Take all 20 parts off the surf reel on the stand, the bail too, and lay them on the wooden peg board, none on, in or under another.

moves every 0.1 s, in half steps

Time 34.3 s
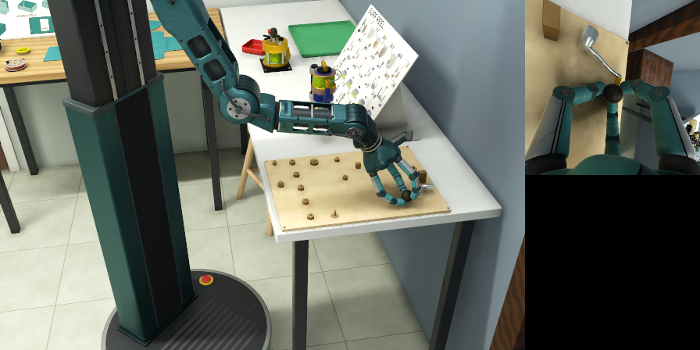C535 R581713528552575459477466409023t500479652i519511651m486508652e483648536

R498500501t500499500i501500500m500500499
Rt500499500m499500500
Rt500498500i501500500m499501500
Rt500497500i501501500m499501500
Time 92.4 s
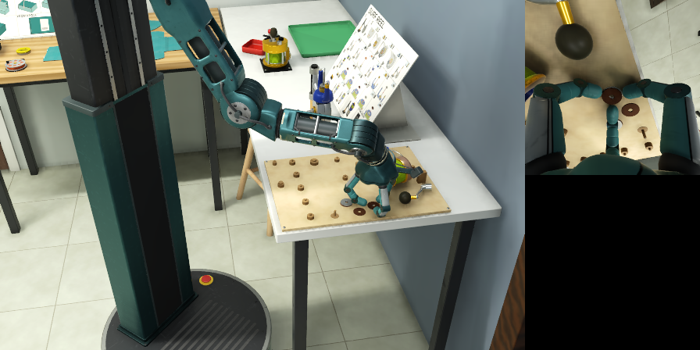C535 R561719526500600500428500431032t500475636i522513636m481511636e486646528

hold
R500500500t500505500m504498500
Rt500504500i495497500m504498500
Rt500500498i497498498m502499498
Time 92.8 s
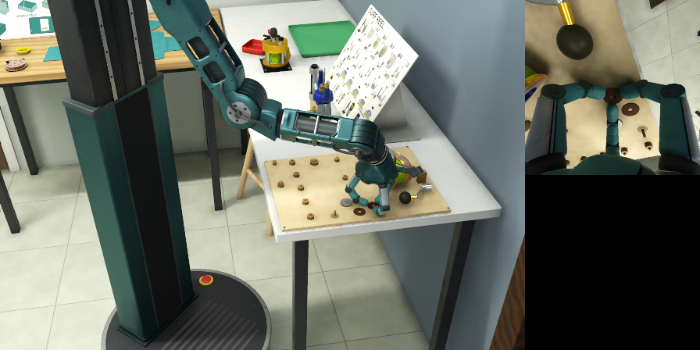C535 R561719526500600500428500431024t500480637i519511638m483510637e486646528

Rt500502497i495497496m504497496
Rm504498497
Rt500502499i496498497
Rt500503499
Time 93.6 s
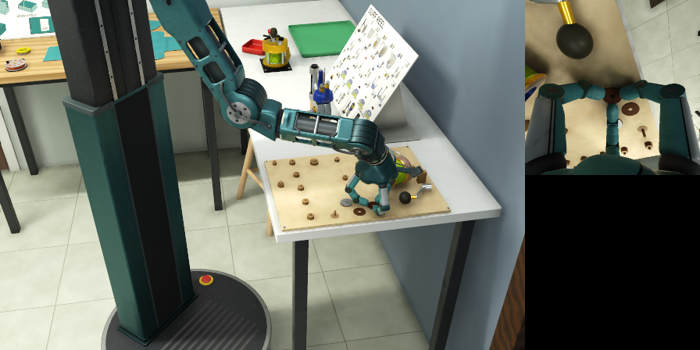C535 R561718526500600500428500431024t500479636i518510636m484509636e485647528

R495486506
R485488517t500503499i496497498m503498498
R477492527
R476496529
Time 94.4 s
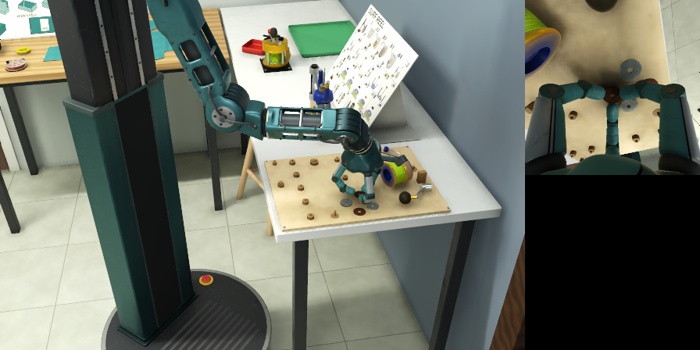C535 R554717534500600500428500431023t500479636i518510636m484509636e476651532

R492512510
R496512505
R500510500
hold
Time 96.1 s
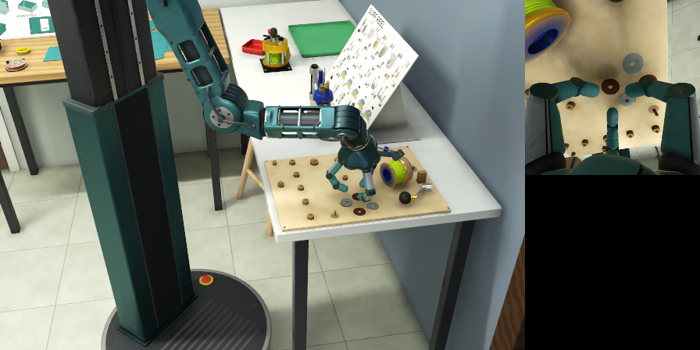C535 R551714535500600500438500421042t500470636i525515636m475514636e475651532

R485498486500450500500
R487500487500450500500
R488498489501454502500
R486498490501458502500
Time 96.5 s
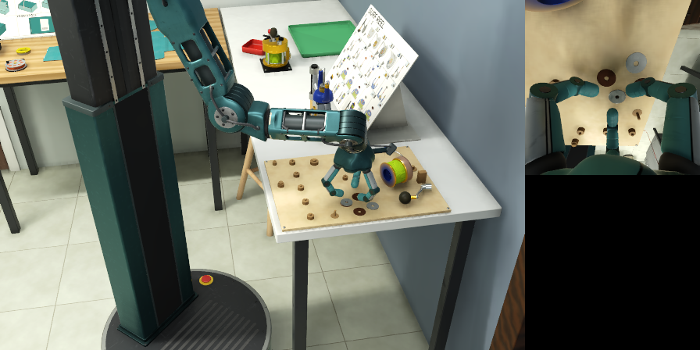C535 R549714532501600500467500406043t500470636i526515636m475515636e479650529

R488498489500462500500
R489500491500466500500
R492502491498470501500
R493508493498474501500
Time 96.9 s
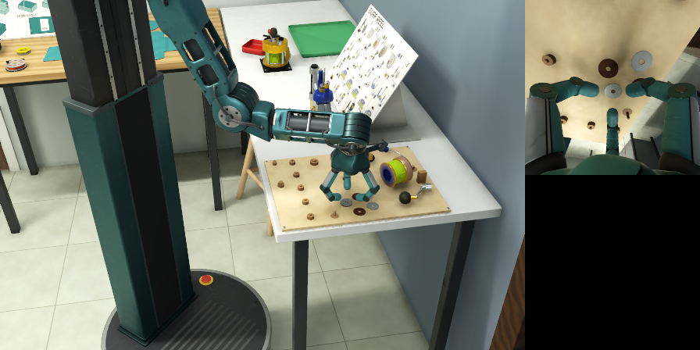C535 R546714530500600500497500400043t500470636i526515636m475515636e481649528

R495514496500480500500
R496520498
R499520498
R500516500
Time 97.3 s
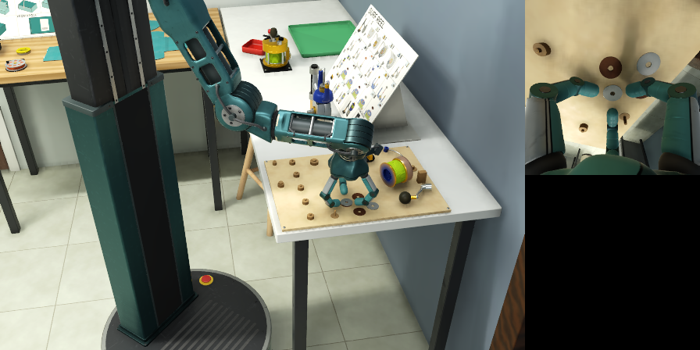C535 R545718529500600500506500400043t500470636i526515636m475515636e483648527

R500510500
hold
hold
Rt500503500i499499500m501499500
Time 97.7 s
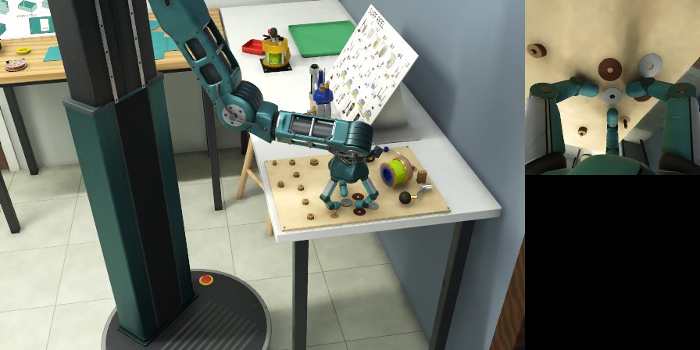C535 R545719529500600500505500400042t500470636i526515636m475515636e483648527

Rt500509500i494496500m506497500
Rt500513500i490494500m510494500
Rt500511500i490494500m510494500
Rt500499499i498499499m502499499
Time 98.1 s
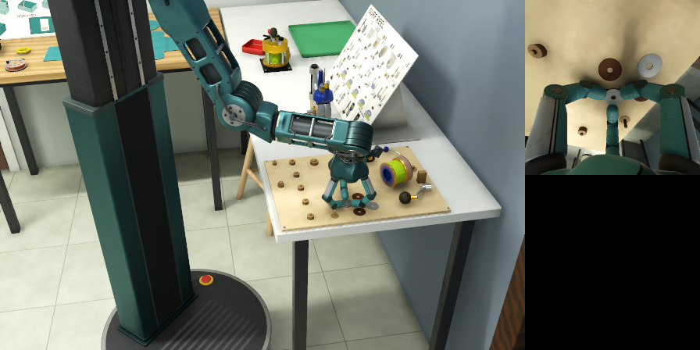C535 R545719529501600500505500400024t500481637i518511637m482511637e483648527

Rt500499498i497498497m503498497
hold
Rt500503499i495497498m504497498
hold
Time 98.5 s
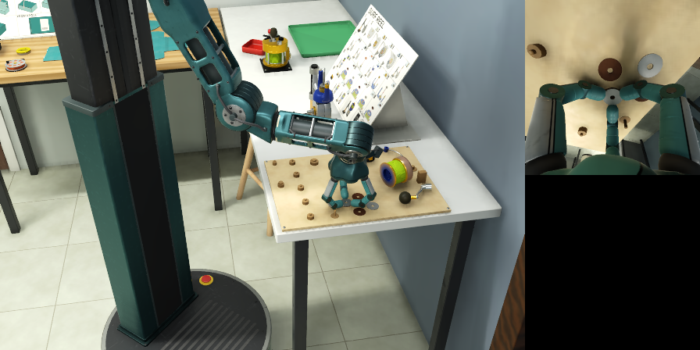C535 R545719529500600500505500400024t500480635i518510636m482510636e483648527

hold
hold
hold
R500494500
R497488499
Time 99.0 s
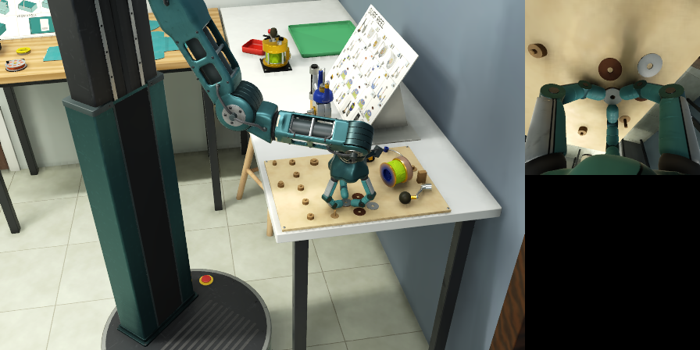C535 R545719529500600500505500400024t500480636i518510636m482510636e483648527

R488488496501506502500
R476490492501512502500
R470494491500514500500
R471498493500516500500
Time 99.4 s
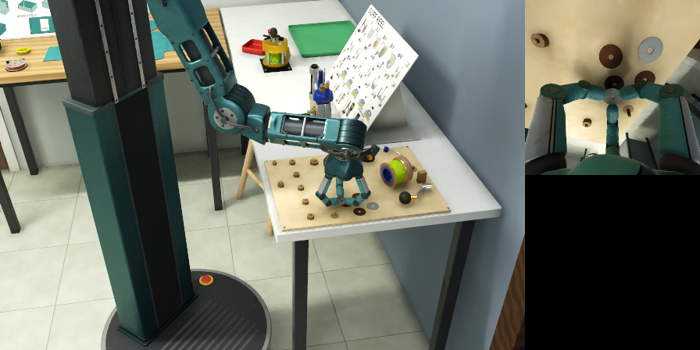C535 R541716528500600500498500400024t500480636i518510637m482510636e477650528

R476502492500514500500
R481504494500512500500
R485508496500508500500
R491512497498504501500
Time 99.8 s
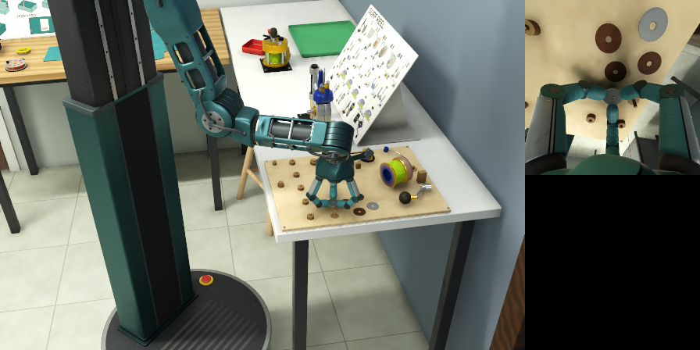C535 R537717527500600500490500401024t500480636i518510637m482510636e472652528

R494512499
R500508500
R500506500
hold
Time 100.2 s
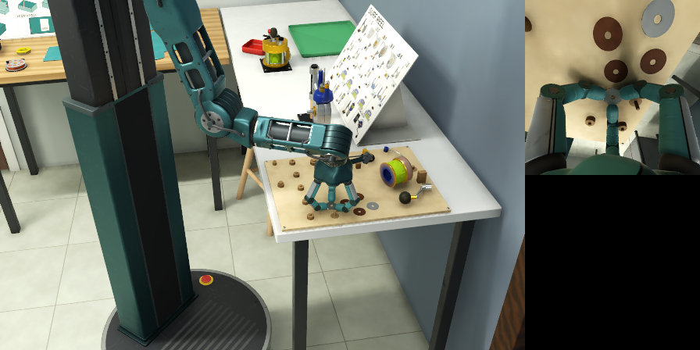C535 R536719527500600500489500401024t500480636i518510636m482510636e472652529

hold
R500500500t500502499i497498498m503498498
R500496500t500501499i499499499m501499499
R500486500t500499500i501500500m499500500
R501476502502502499500t500498500i501501500m499501500
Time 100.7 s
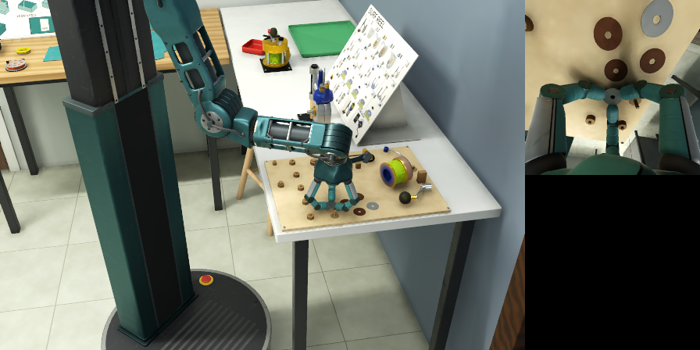C535 R536718527500600500489500401024t500480636i518510636m482510636e471652529

R500464507t500497500i502501500m498501500
R500456514500502500500t500497500i503502500m497502500
R505448528498504501500
R506444542501504502500
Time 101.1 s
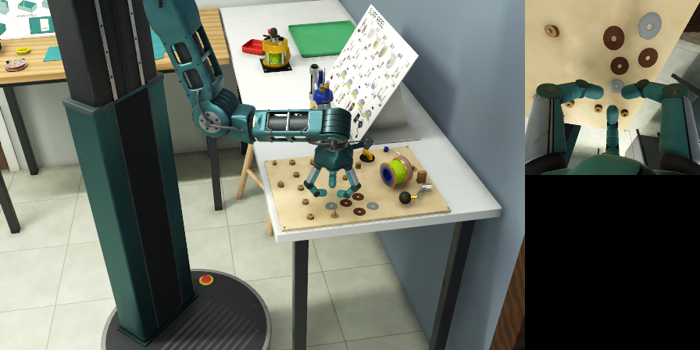C535 R536710529500600500487500401030t500477636i520512636m480512636e470653530

R508440555
R510438568
R511434580501500502500
R510432590
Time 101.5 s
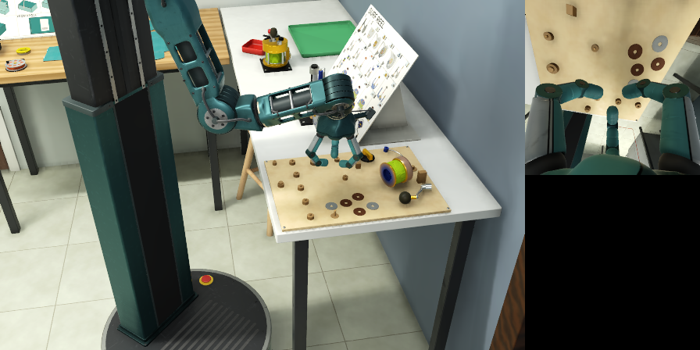C535 R538695544499600500486500401032t500476636i521512636m479512636e472652534

R510432597504502502500
R509434598504504502500
R509434595503506501500
R508434596502508499500
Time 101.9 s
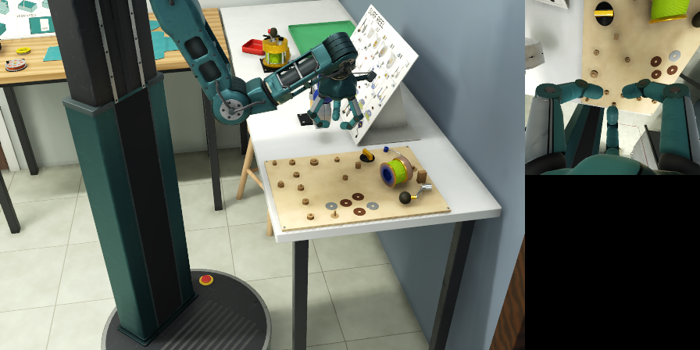C535 R540680565498600502483501401032t500476636i521512636m479512636e478650540

R505438593501508497500
R503444590502510496500
R501450587503510498500
R497456582503510498500
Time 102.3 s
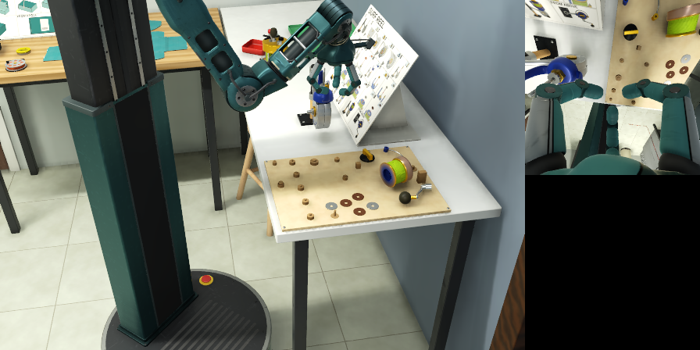C535 R541668585500600502476503403032t500476636i521512636m479512636e484647549

R495464578503512498500
R491474576503512498500
R487490569502510499500
R484506562498510501500
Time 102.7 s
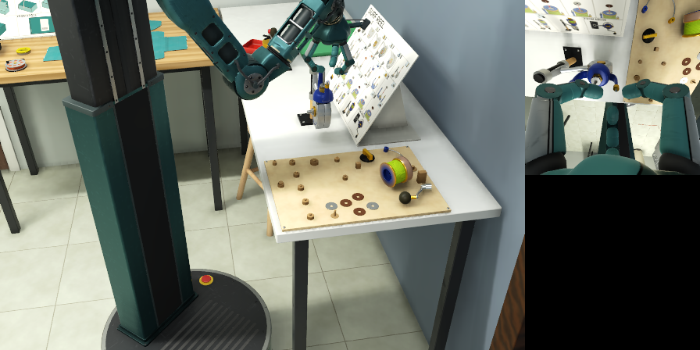C535 R539662602502600504468504405032t500476636i521512636m479512636e486644557

R486526543495510503500
R489542527495508503500
R493546512497504502500
R497542502
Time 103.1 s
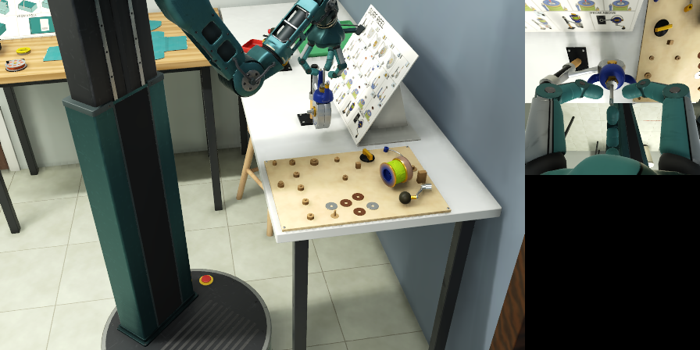C535 R537670608500600500463500407032t500476636i521512636m479512636e483645560

R499536498
R499532498
R500524500
R500518500
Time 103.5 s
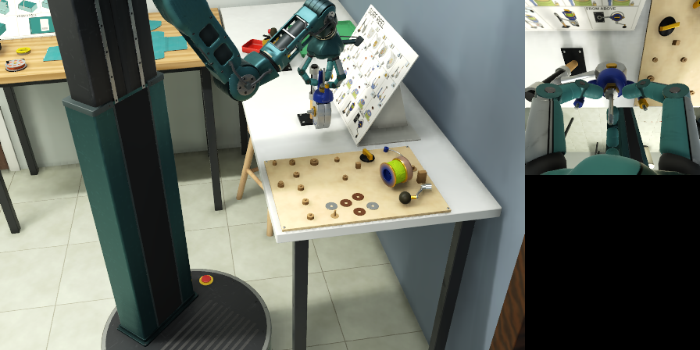C535 R537677608500600500463500407032t500476636i521512636m479512636e480646559

hold
R500502500
hold
hold
Rt500506500i496497500m504498500
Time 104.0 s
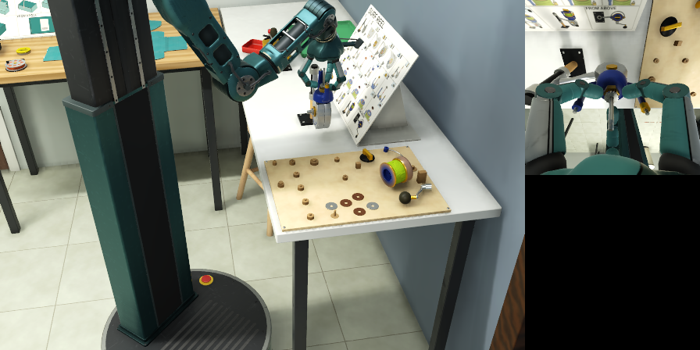C535 R537678608500600500463500407032t500476636i521512636m479512636e480646558

hold
Ri496497500m504498500
Rt500503500i496497500m504498500
Rt500503500i496497500m504498500
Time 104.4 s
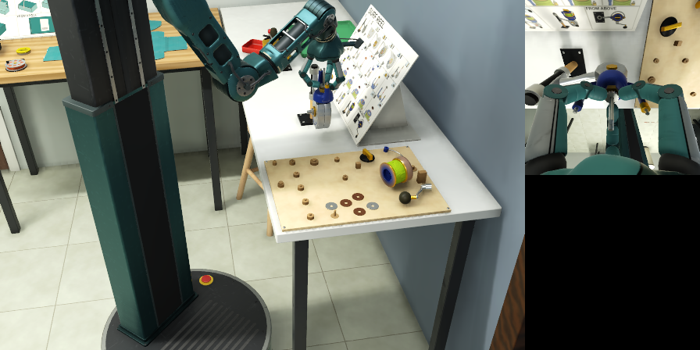C535 R537678608500600500463500407021t500482636i516509637m483510636e480646558

Ri496497500m504498500
Rt500498500i496497500m499500500
Rt500499500i499500500m501500500
Rt500502499i497498498m504498498
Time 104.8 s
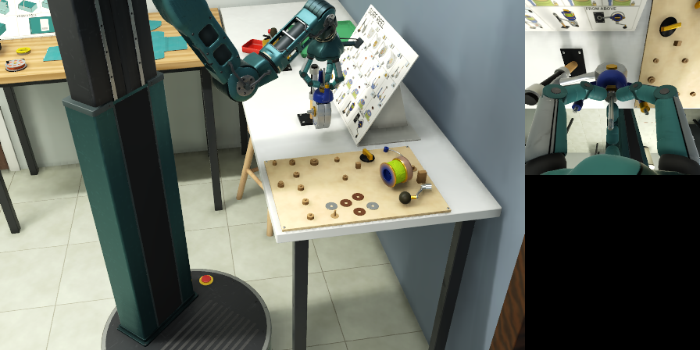C535 R537678608500600500463500407017t500482636i513507637m484509637e480646558

Rt500504498i496498496m505497497
Ri496498497
Rm505497497
Rt500504498
Ri495497497m506496496
Rt500505497i494497496m507496495
R500496500i494496496m508496495
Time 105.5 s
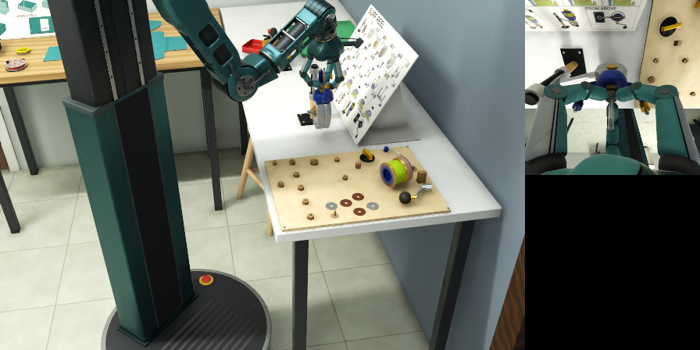C535 R537678608500600500463500407016t500483636i513507636m485509636e480646558

R500486500t500506496i493496495
R500470500t500505497i494497496m507496496
R500458500t500504498i495497497m506497497
R500448500
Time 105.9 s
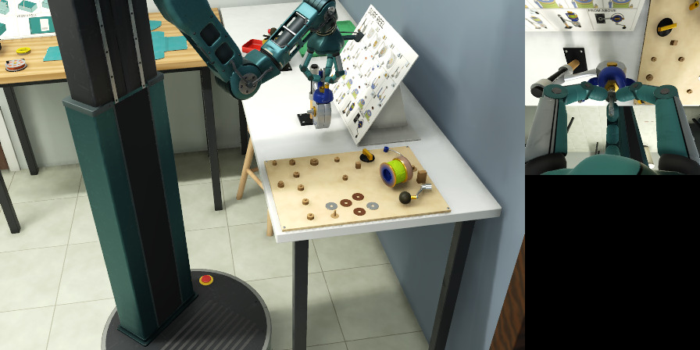C535 R537672608500600500463500407016t500483636i513507636m485509636e482645560

R500438500t500504497
R502436496499502498500
R504448488498504497500
R509472470499510496500
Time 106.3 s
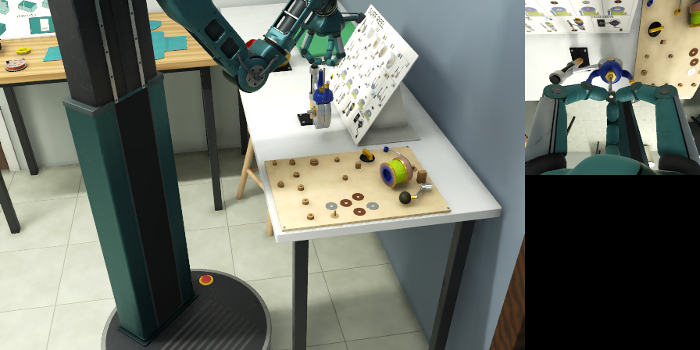C535 R537661608501600500462500407016t500483636i513507636m485509637e486642562

R515498447502516496500
R516528431502520496500
R514552428502522499500
R511568434501524502500
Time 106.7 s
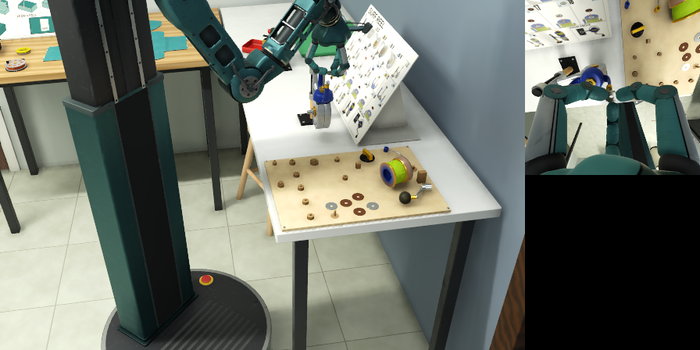C535 R540663596504600501451503413016t500483636i513507636m485509637e482647555

R506578445501524502500
R500582457501522502500
R496582466499520503500
R494580473499516503500
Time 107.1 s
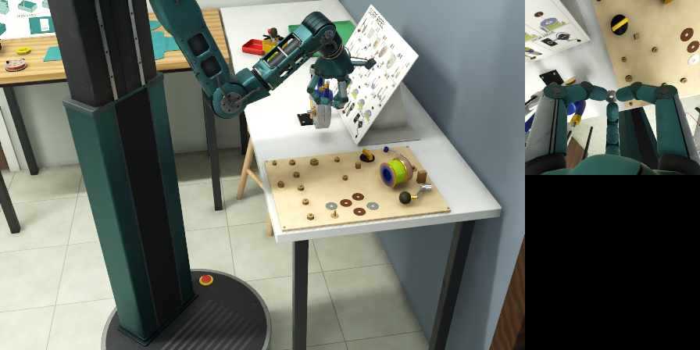C535 R541682584502600501435502424016t500483636i513507636m485509637e473652547

R493576478501514502500
R492572484500514500500
R492568488500514500500
R493562493500510500500
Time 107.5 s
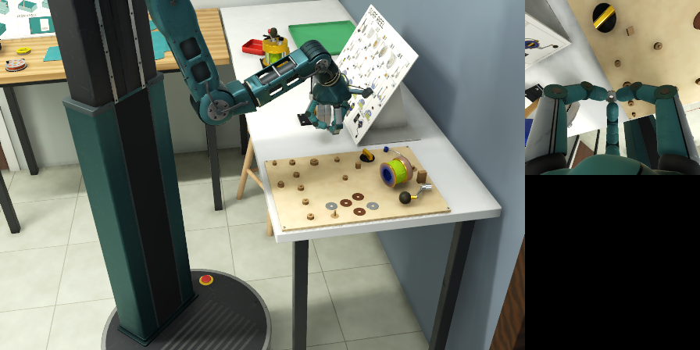C535 R539696581501600501429501430016t500483636i513507636m485509637e466654544

R494556495500510500500t500505497m507497496
R493552497497510499500
R493548497497508499500
R498542497500506500500
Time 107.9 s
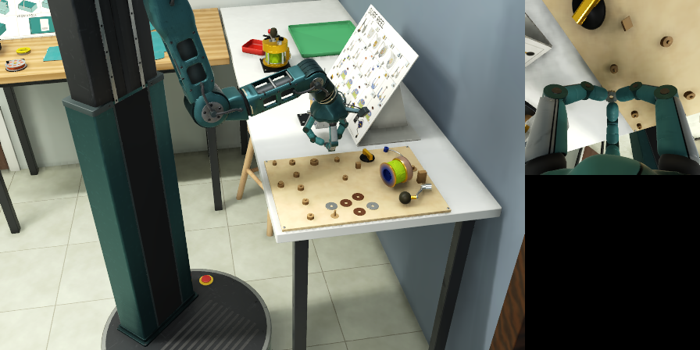C535 R538709580500600500423500436016t500483636i513507636m485509637e463655543

R499536498500504500500
R499532498
R499526498500502500500m507497495
R500520500m507497495
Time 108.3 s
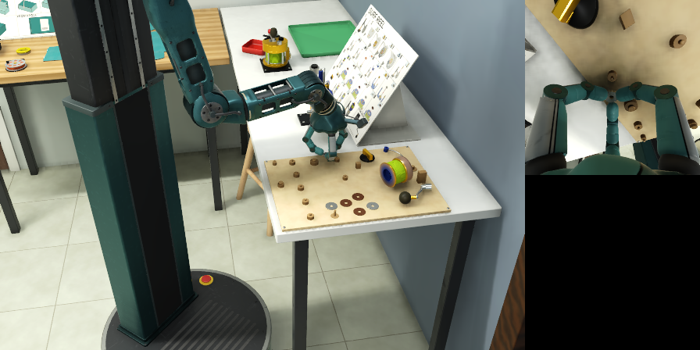C535 R538716579500600500422500438016t500483636i513507636m485509637e463655543

R500516500m507497495
R500512500m508497495
Rm508497495
Rt500506496i494496496m508497495
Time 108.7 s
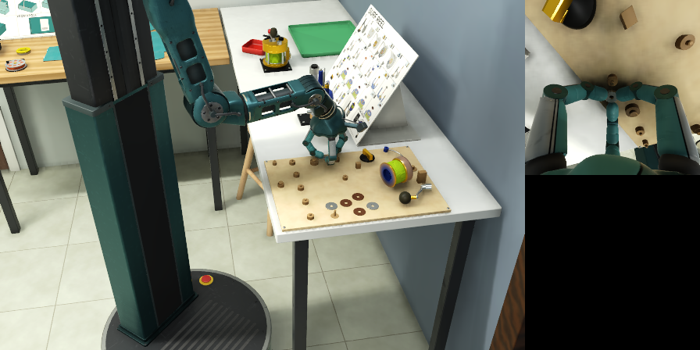C535 R538719579500600500421500438016t500483636i513507636m485509636e463655543

Rm509496494
Rm509496494
Rt500503498i496498498m504498497
R500500500t500500501i499500500m501500500
R500492500t500499500i501500500m499500500
R500482500t500498500i502501500m498501500
R500470500500498500500t500497500i503502500m497502500
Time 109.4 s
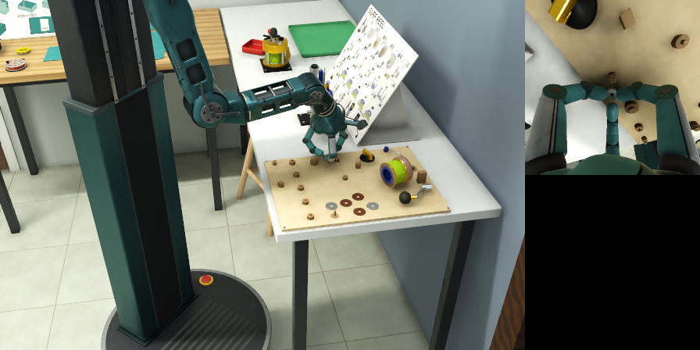C535 R538716579500600500422500438019t500481636i514508637m484509636e463655543

R502460499498496501500t500493500i508505500m494504500
R506448501498494501500
R509438503501490502500
R514428507503488501500m498501500
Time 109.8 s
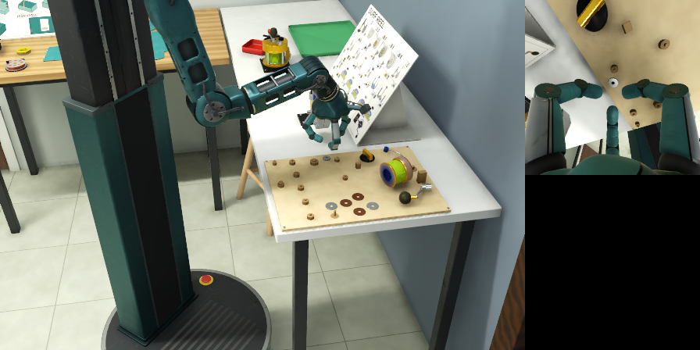C535 R539704580500600500425500433032t500475636i521512637m479512636e464654544

R515418512503486501500
R514408517503484501500
R512400521501482502500
R507400529501480502500
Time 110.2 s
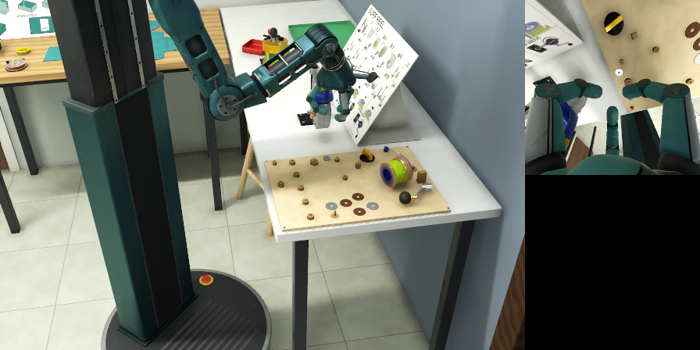C535 R542684584500600502434501425033t500475636i521512637m478513636e472652546

R503406539501478502500
R498416547501478502500
R495430557502476499500
R489446563502476499500
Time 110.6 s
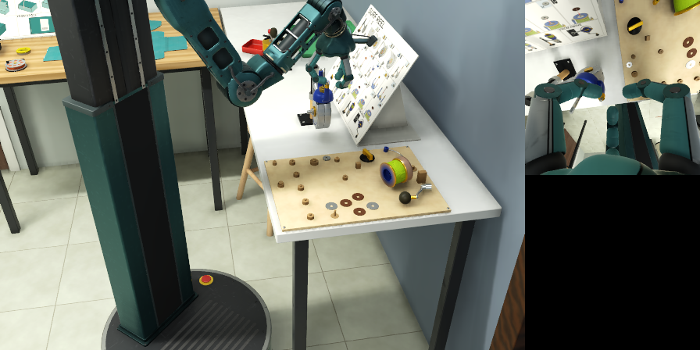C535 R541667595500600503449502414034t500475636i521512637m478513636e482647553

R484462569502478499500
R483486564499480498500
R483516553496482498500
R485536535496488501500
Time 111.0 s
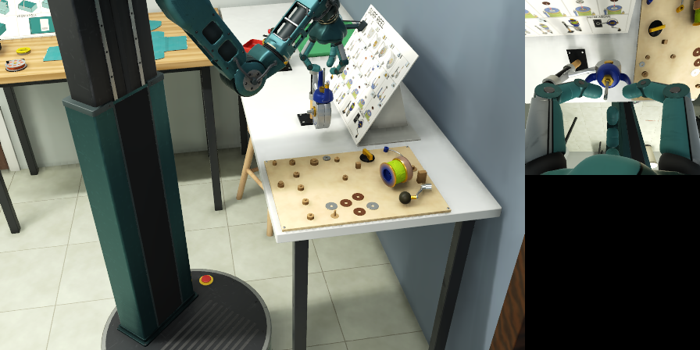C535 R537666607500600501461501408034t500475636i521512637m478513636e484644560

R491548516498494501500
R498548504500498500500
R498544501
R500538500
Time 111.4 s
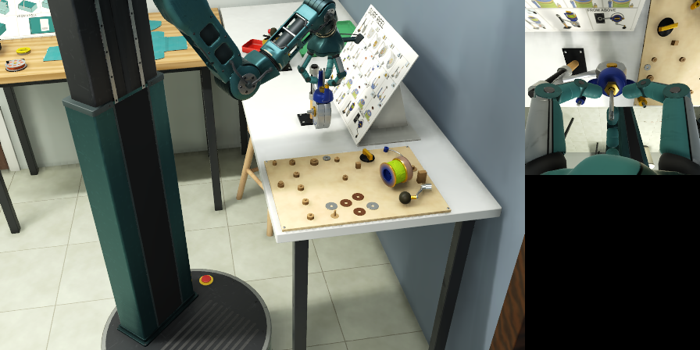C535 R537676608500600500463500407034t500475636i521512637m478513636e481646559

R499534498
R500526500
R500520500
R500514500
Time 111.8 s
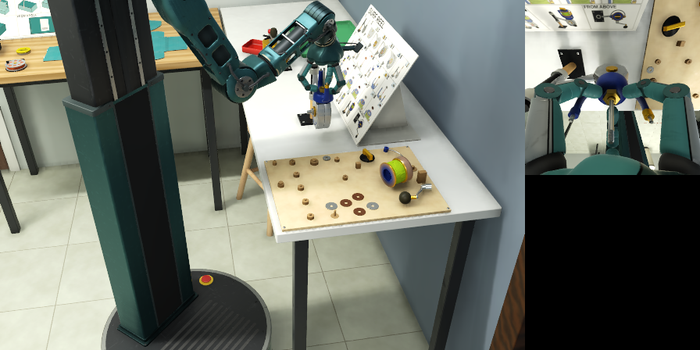C535 R537681608500600500463500407034t500475636i521512637m478513636e479647558

hold
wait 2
Rt500506500i496497500m504498500
hold
Rt500505500i496497500m504498500
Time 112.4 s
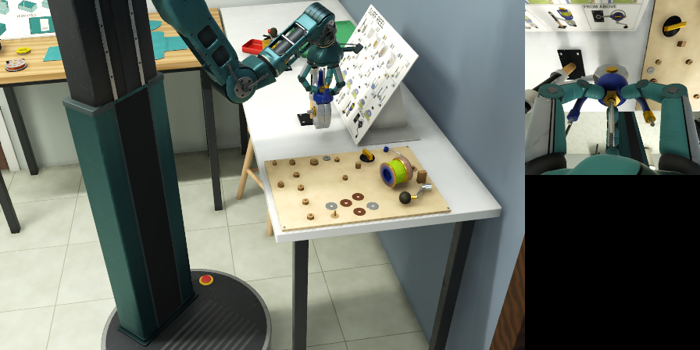C535 R537682608500600500463500407027t500479636i519511637m481511636e479647558

Rt500503500i495497500m504497500
Rt500503500m504498500
Rt500498500i495497500m504497500
Rt500499500i499500500m501500500
Rt500509494i488493491m512493491
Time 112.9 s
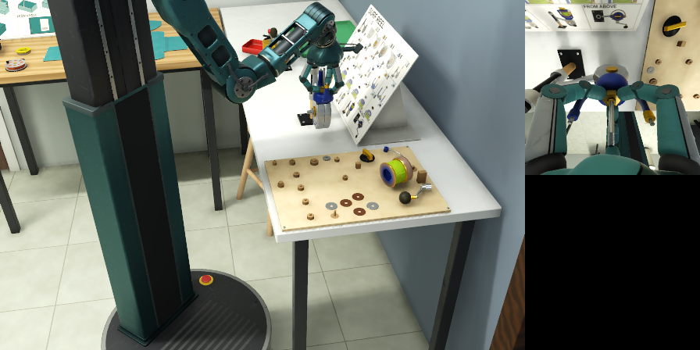C535 R537681608500600500463500407020t500480637i514508637m484509637e479647558

Rt500519487i478487479m523487479
R500500500t500523481i472484468m529483469
Rt500519485i475486475m525485475
Rt500516488i479488480m522487480
Rt500518487i477487478m524486478
Rt500516489i479488481m522488481
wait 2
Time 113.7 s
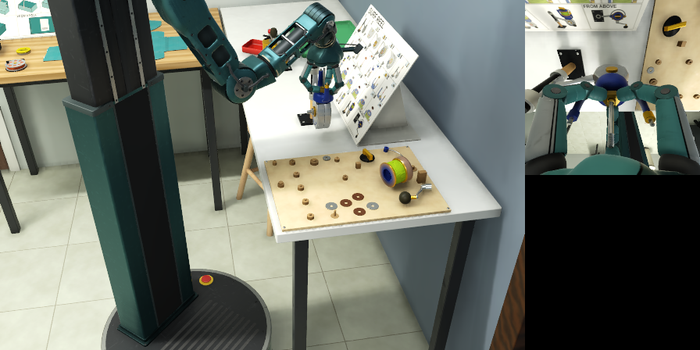C535 R537682608500600500463500407017t500483636i513508636m485509636e479647558

R500498500500478500500
R500498500500456500500
R500498500500448500500t500517487i477487478m523487479
R500498500500446500500t500519485i475486475m525486476
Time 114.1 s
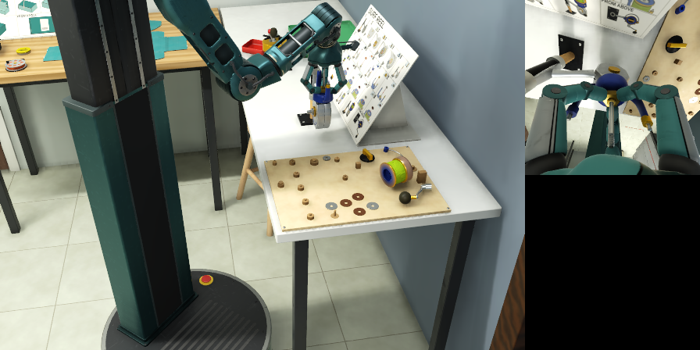C535 R537682608500600500492500400017t500483636i513508636m485509636e481646558

R500498500500446500500t500521483i473485471m527485472
R499498498500446500500t500522482i472484470m528484470
R499498498500448500500
R499498498500452500500t500520484i474486473m526485474
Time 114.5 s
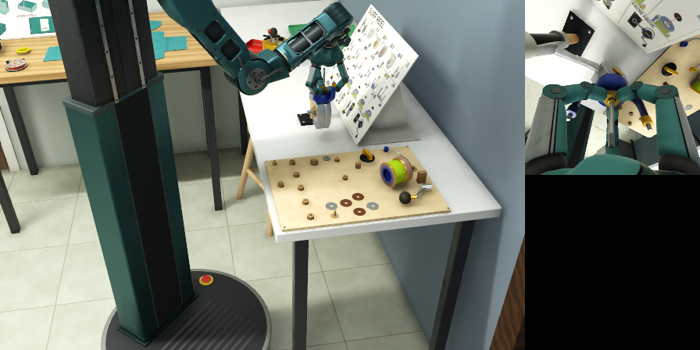C535 R537682609500600500531500405017t500483636i514508636m485509636e487643560

R499498498501470502500i474486474
Rt500517488i477488479m523488480
R499498498500498500500i477488479
Rt500519485i475486475m525486476
